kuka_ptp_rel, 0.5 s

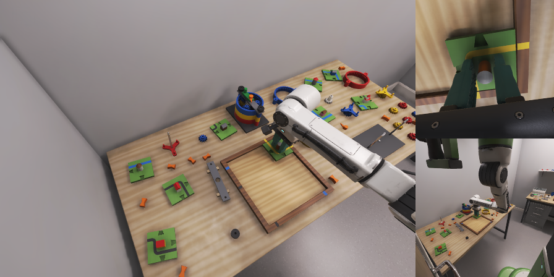R joints -77 -42 81 102 41 -93 102, 646 -323 31, 0 0 -100, 98 -18 0, 26. Torso joints 547. Base. Head -41 54. Camera 498 147 658, 44 -38 -81, -65 -76 0

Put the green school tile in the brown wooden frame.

PTP_REL {A1 0.66, A2 -0.69, A3 0.57, A4 4.53, A5 0.67, A6 -3.21, A7 0.96}
GRIP(29.6)
